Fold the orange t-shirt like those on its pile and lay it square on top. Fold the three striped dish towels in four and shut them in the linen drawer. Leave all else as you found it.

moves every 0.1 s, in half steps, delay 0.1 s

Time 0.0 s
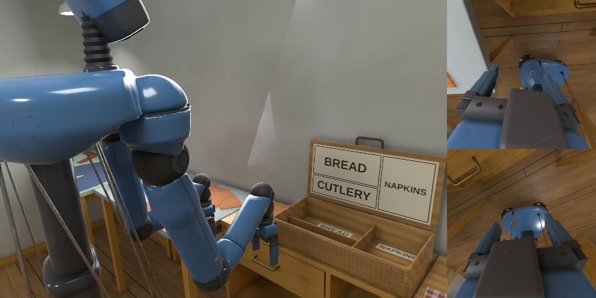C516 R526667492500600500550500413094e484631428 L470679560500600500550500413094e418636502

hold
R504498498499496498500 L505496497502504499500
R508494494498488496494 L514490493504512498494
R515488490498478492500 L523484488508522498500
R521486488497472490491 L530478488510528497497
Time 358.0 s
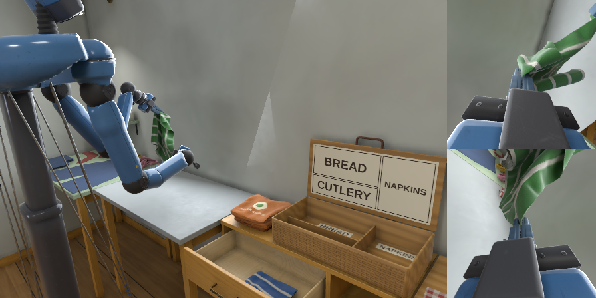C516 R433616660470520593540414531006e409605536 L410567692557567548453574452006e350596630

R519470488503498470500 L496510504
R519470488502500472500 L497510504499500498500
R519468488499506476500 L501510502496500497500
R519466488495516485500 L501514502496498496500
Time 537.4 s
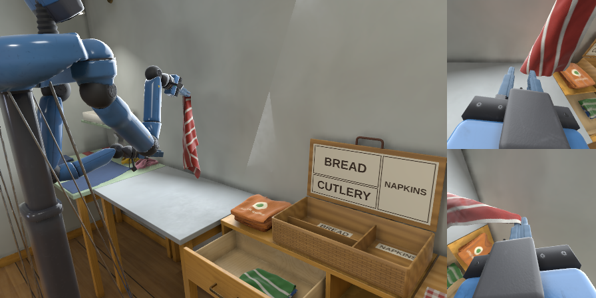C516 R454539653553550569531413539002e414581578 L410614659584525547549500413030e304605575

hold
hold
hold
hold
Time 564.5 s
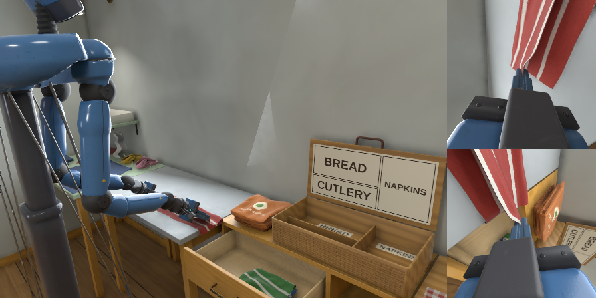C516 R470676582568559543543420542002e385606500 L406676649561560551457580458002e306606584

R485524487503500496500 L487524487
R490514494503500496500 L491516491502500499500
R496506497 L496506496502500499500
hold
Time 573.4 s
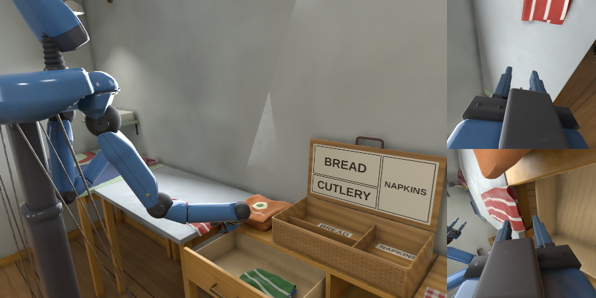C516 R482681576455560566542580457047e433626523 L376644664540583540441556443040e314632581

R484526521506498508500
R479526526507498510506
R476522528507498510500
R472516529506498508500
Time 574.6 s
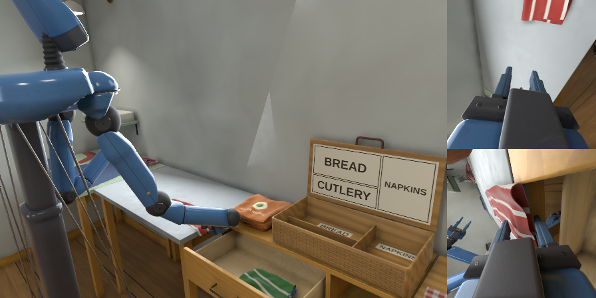C516 R468689592447550569535586464053e430626527 L376644664540583540441556443040e314632581

hold
R503494496500500500491
R507490492500500500480
R508488489
R509488491500500500471
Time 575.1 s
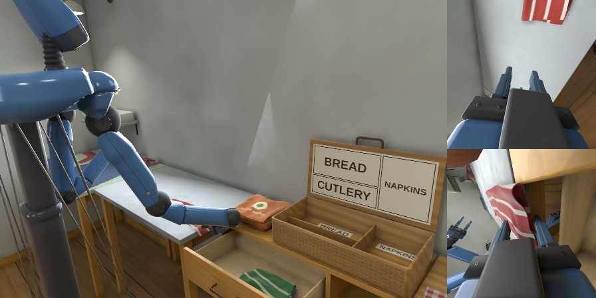C516 R469688591447550569535586464053e430626527 L376644664540583540441556443040e314632581

R507488492
R504488496500500500480
R500490500
R496490502501500502496
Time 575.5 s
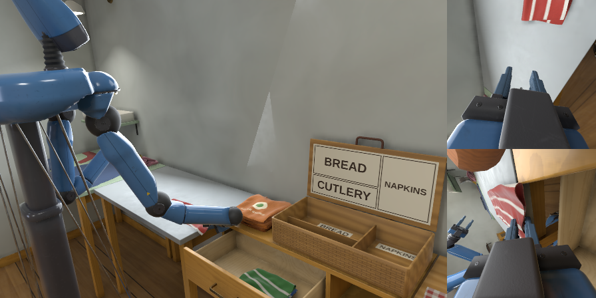C516 R470685590448550569535586464017e430626526 L376644664540583540441556443040e314632581

R496494502
R497496504500500500487
R499500503
R500504500
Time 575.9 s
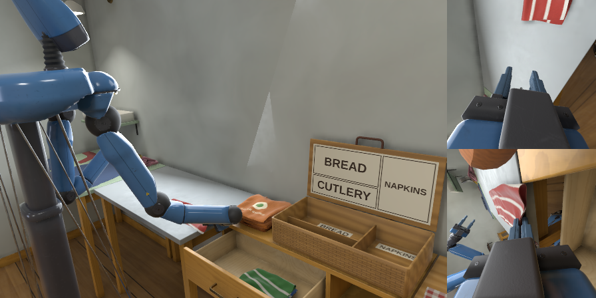C516 R470684590447550569535587464003e430627526 L376644664540583540441556443040e314632581

hold
hold
hold
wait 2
R508494489498500496500
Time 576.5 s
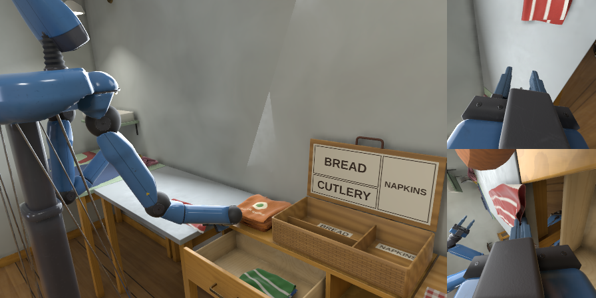C516 R470684590447550569535587464003e430627527 L376644664540583540441556443040e314632581

R516486479497502495500
R522480471494504492500
R525476465493504490500
R529472463493504490500
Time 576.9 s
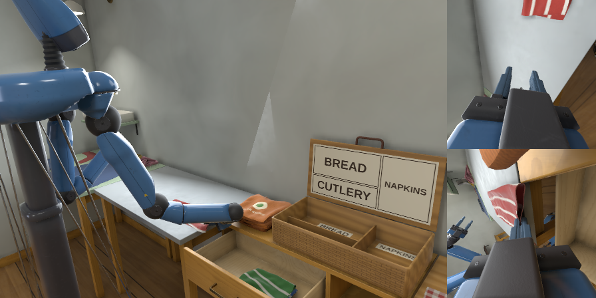C516 R474680584452555568539583460003e428628524 L376644664540583540441556443040e314632581

R529470463492502488500
R529468463492502488500
R527468464491504487500
R526466467491504487500
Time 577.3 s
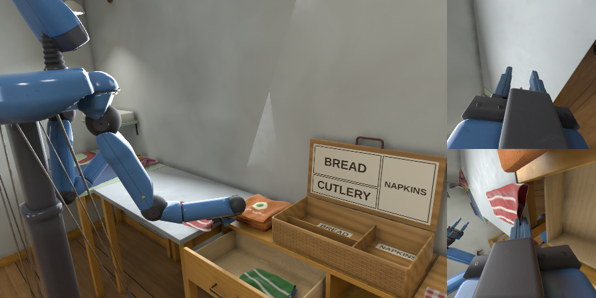C516 R480674577458563566544577455003e427628522 L376644664540583540441556443040e314632581

R525464470489502487500
R527464469488502486500
R528464466490504485500
R527468464491504487500
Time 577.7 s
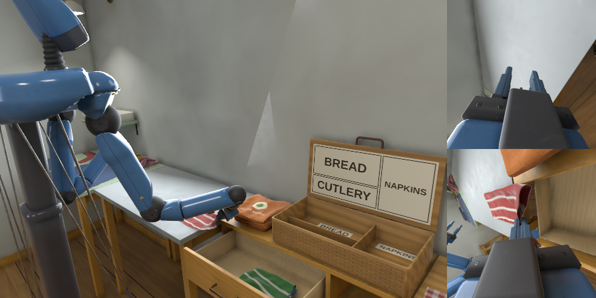C516 R486666570468572562551568448003e427628521 L376644664540583540441556443040e314632581

R528472462490504485500
R528478457490502485500
R524482459488502486500
R508480485485502483500
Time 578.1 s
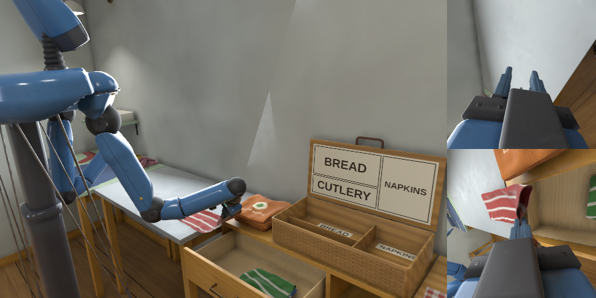C516 R492661561478579557557558442003e427628519 L376644664540583540441556443040e314632581

R488478512481500480500
R476478528482500482500
R470478533485500483500
R468482534486500485500
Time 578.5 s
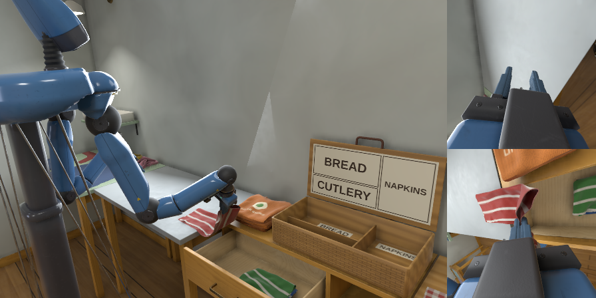C516 R490656563490588546563541435003e423630521 L376644664540583540441556443040e314632581

R470486535486500485500
R469490536483500484500
R470494537482500482500
R470496537482500482500
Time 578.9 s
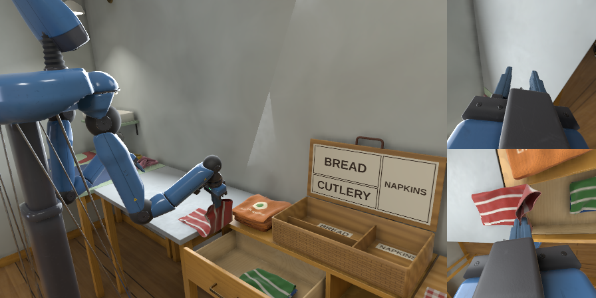C516 R483653571502594534568524430003e416631523 L376644664540583540441556443040e314632581

R469496536480500483500
R467496537479500481500
R470496537479500481500
R470496537480498483500
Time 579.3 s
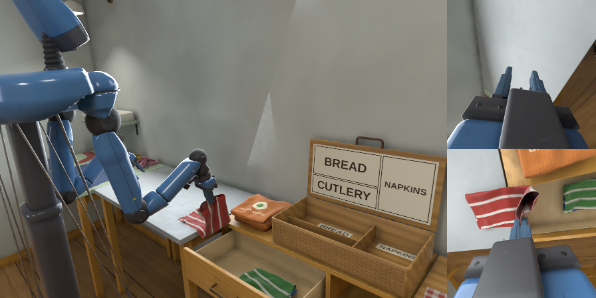C516 R475652580516597519569503428003e410632525 L376644664540583540441556443040e314632581

R470498537480498483500
R470500537480500483500
R470500537480500483500
R470500537482500482500
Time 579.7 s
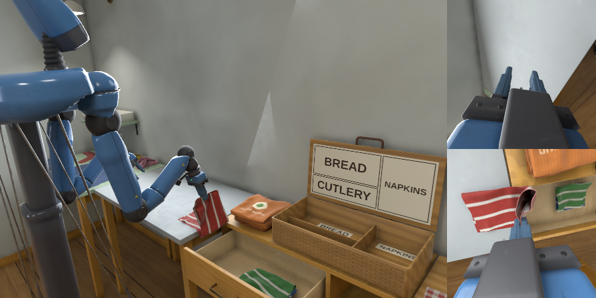C516 R468652589530595503569480430003e407632530 L376644664540583540441556443040e314632581

R469504536483500484500
R469508536481500485500
R469510536481500485500
R469512536483500484500
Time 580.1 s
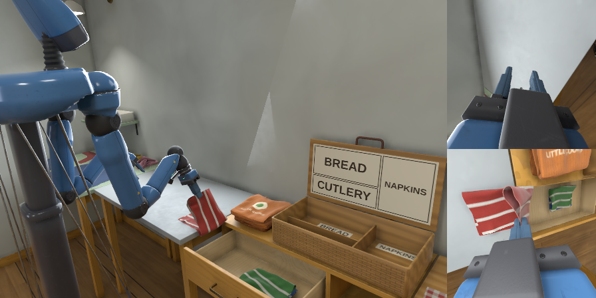C516 R461654597542590489565462434003e406631536 L376644664540583540441556443040e314632581

R470516535483500484500
R472518534480500483500
R472520534480500483500
R473526531479502486500
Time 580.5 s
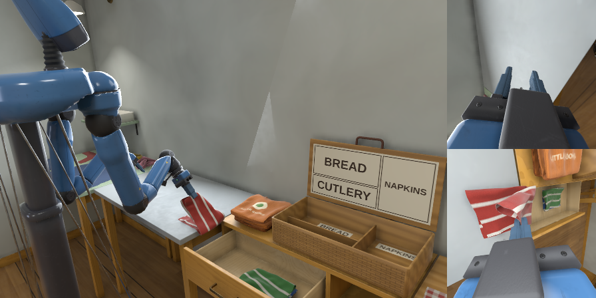C516 R454658605554581477558444441003e404629543 L376644664540583540441556443040e314632581

R476532528480504487500
R480538523481504489500
R483540520485504492500
R487532515488504495500
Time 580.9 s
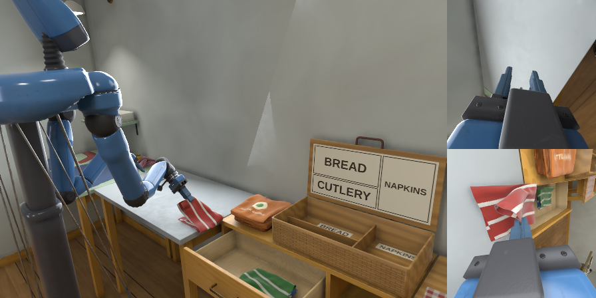C516 R450665610559572465551432447003e403626550 L376644664540583540441556443040e314632581

R493520508491502496500
R497510504
hold
R499500498
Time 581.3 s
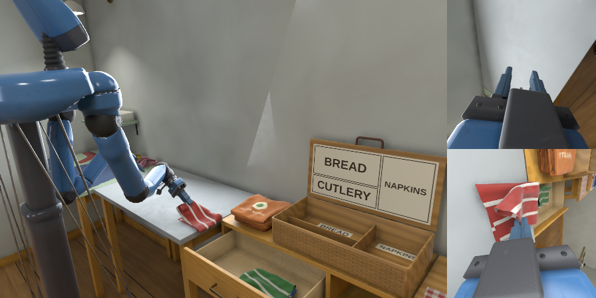C516 R449669612561569460549428450003e402624556 L376644664540583539441556443040e314632581

hold
hold
hold
hold
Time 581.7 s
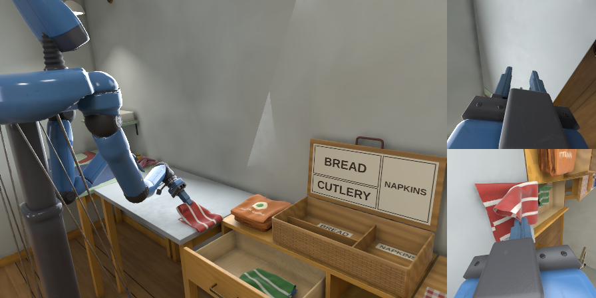C516 R449669611561569460549428450003e402624555 L376644664540583540441556443040e314632581

R502500504502502495500
R506500508504504491500
R509502513510504488500
R510504515513504487500
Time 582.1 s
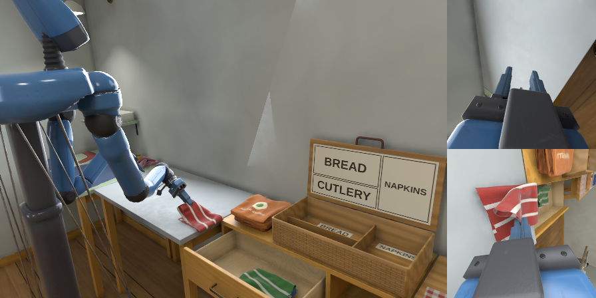C516 R450669613564567462544428446003e402623557 L376644664540583540441556443040e314632581

R509508513513506485500
R508510512513506485500
R507514510510504488500
R507518510506504490500
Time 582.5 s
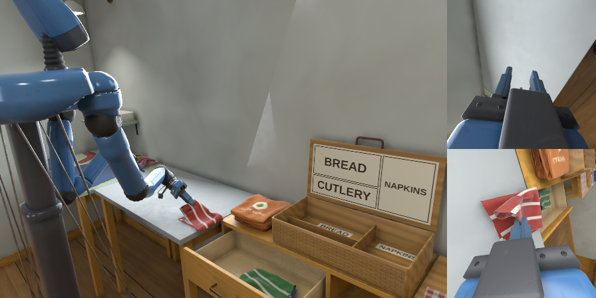C516 R452672616569563465534429438003e402623558 L376644664540583540441556443040e314632581

R505522511503506492500
R502522508501506493500
R500520504496502497500
R498518501490500503500
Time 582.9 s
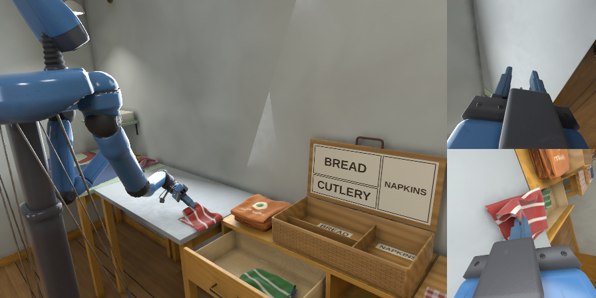C516 R452677618571560462528427437003e402620563 L376644664540583540441556443040e314632581

R495516498485500505500
R493512495484500508500
R489510492483500511500
R488508490483500511500
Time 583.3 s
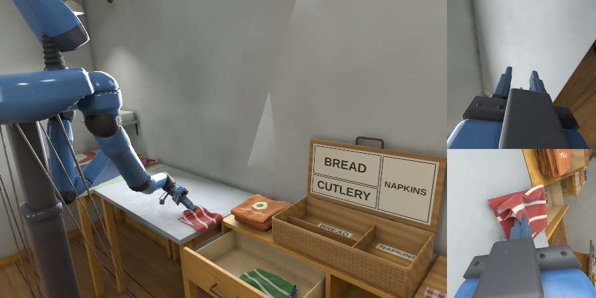C516 R451680617568559456532422445003e403617568 L376644664540583540441556443040e314632581

R488504490486500507500
R489502492489500505500
hold
R499500498
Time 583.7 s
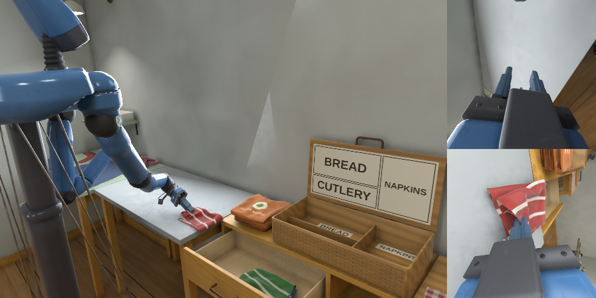C516 R449681615565558451536419453003e403614571 L376644664540583540441556443040e314632581

hold
hold
R502490499503498505500
R503480496508498512500
R503472492511498517500
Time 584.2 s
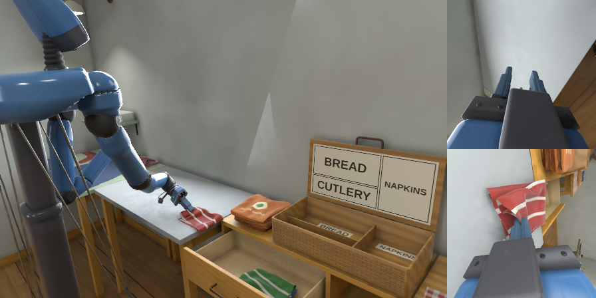C516 R449679615563562453540423451003e403617567 L376645664540583539441556443040e314632581

R504468489513496518500
R507466487515494522500
R509468487516494523500
R512470488520498522500
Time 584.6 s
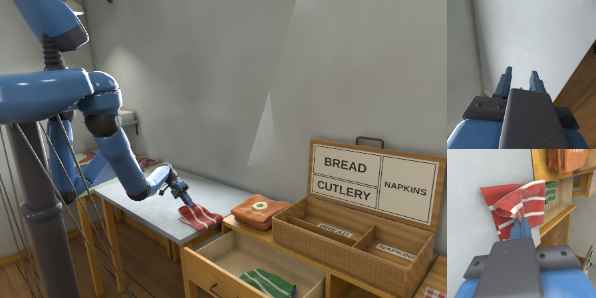C516 R450672613554575462552435445003e404623558 L376644664540583539441556443040e314632581

R511474486521500519500
R513476485523498520500
R513478482525498519500
R515480481522500518500
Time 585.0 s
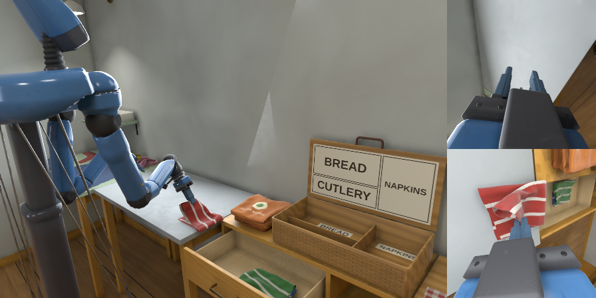C516 R453666610542588477562454436003e406627548 L376645664540583539441556443040e314632581

R517480480523500520500
R521484479523498520500
R521488479522498518500
R516490483518500513500
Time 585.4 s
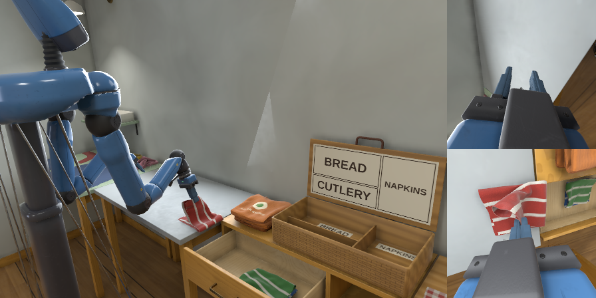C516 R458662604526596496568479430003e408630538 L376644664540583539441556443040e314632581

R509492487513500509500
R505496493
hold
hold
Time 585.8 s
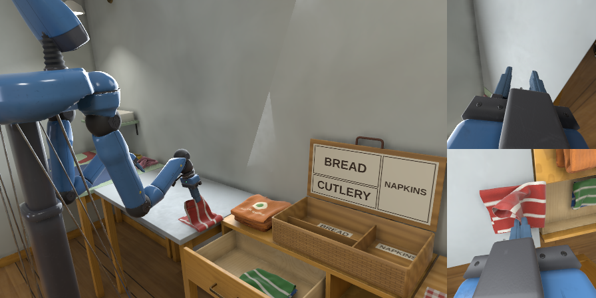C516 R459661602522597502569486429003e409630536 L376644664540583540441556443040e314632581

hold
R500500500501500502500
hold
hold
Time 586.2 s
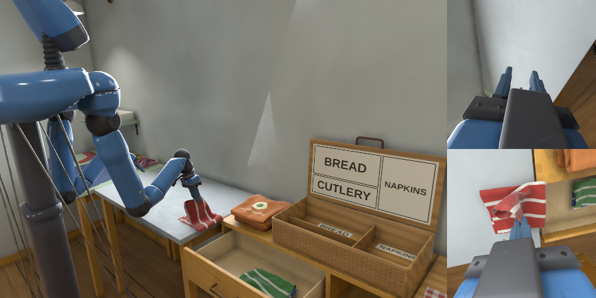C516 R459661603522598502569486429003e409630536 L376644664540583540441556443040e314632581

hold
hold
R497506504504500504500
R495512507509500509500
R491518509512500512500
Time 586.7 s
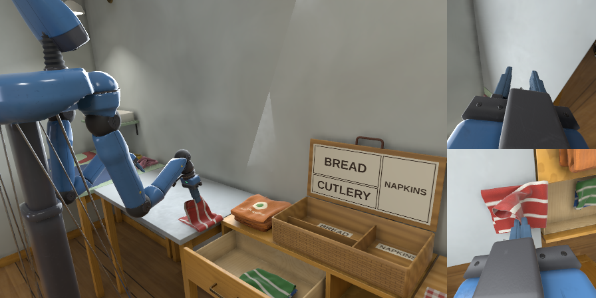C516 R458663603519598505570491429003e409630535 L376644664540583539441556443040e314632581

R490524512517500516500
R489526514518500518500
R487524515517500516500
R487524515512500510500
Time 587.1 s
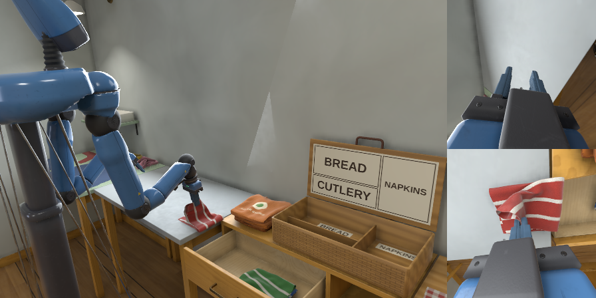C516 R456668606506598517570508429003e409631533 L376644664540583540441556443040e314632581

R487524515504500504500
R485524514
R487524513498500501500
R487524513495500498500
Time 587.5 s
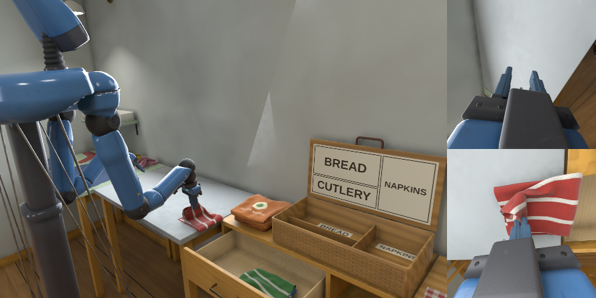C516 R453674610504598518570510429003e408631533 L376644664540583540441556443040e314632581

R487522515493500495500
R488522512488500490500
R489520510485500487500
R491514509486500489500
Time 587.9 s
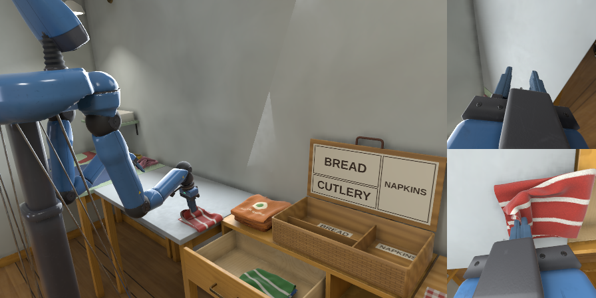C516 R451679612510599511570501428003e408631535 L376644664540583540441556443040e314632581

R494510505489500492500
hold
R500500500
hold
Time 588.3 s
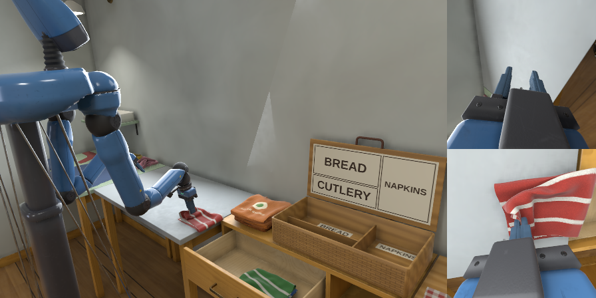C516 R449681613515599505570493429003e407630538 L376644664540583539441556443040e314632581

hold
hold
R504488496
R512474488504500503500
R518462478509500504500
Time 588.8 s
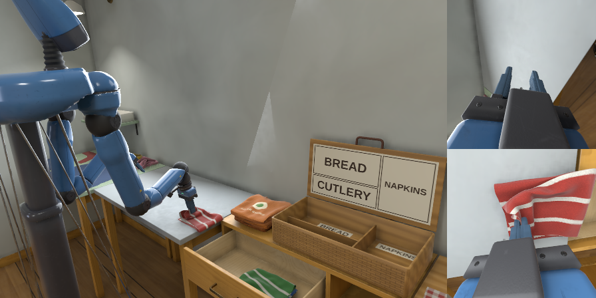C516 R450679613514599506570494429003e408630537 L376645664540583539441556443040e314632581

R522454473511500504500
R525452470509500504500
R527452469509500504500
R528458466511500504500
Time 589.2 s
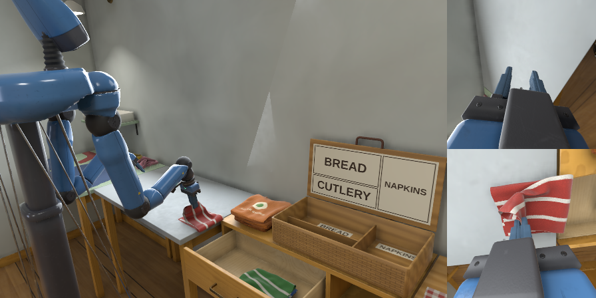C516 R455668606511599513570502429003e408631533 L376644664540583540441556443040e314632581

R529462463512500505500
R530462463513502507500
R530464463513502509500
R532468462513500509500
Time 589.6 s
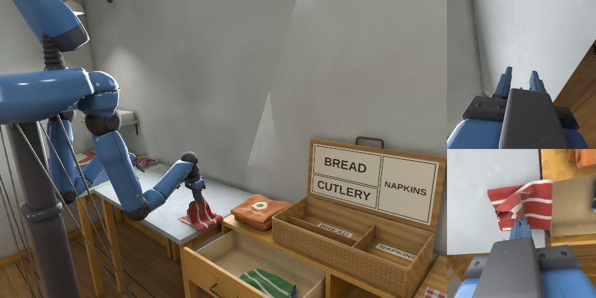C516 R462660598506597523569512429003e409632529 L376644664540583539441556443040e314632581

R531470460513500509500
R533472459513502509500
R534478456513500509500
R536486455514500511500
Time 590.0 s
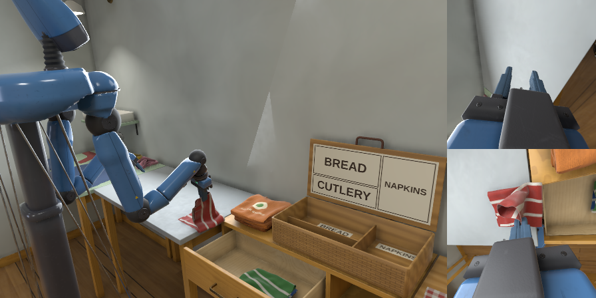C516 R468654591500595532568523430003e411631527 L376644664540583539441556443040e314632581

R536494455516500514500
R536502455517500516500
R536506455518500518500
R536510455519500520500
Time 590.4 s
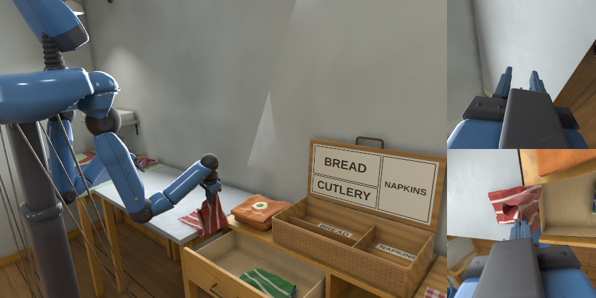C516 R477652581491590543565539434003e415631524 L376644664540583539441556443040e314632581

R534516456516500519500
R533520459515500517500
R531522460515500517500
R524518468512500512500
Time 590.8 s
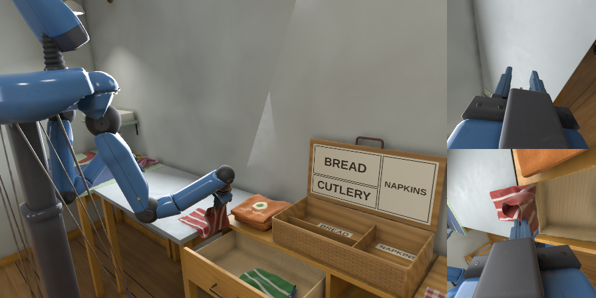C516 R485656570476579556557558442003e424629521 L376644664540583539441556443040e314632581

R517514480508500507500
R507508492
R501502497501500502500
hold
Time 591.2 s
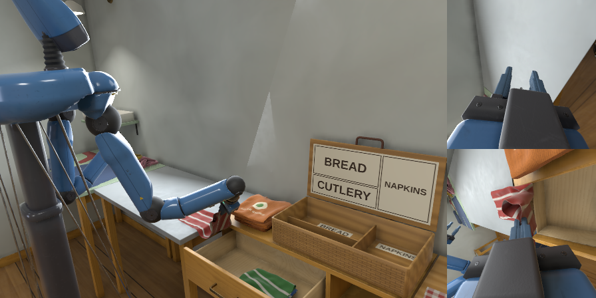C516 R488659566472575560554564445003e427628520 L376644664540583540441556443040e314632581

hold
hold
hold
hold
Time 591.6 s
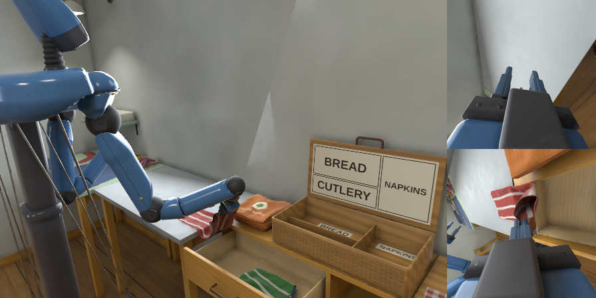C516 R488659566472575560554564445003e427628520 L376644664540583540441556443040e314632581

hold
hold
hold
hold
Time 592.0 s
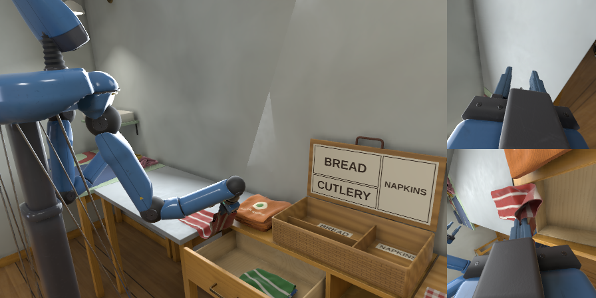C516 R488659566472575560554564445003e427628520 L376644664540583540441556443040e314632581

hold
hold
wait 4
R495492507496500497500
R487486513494500492500
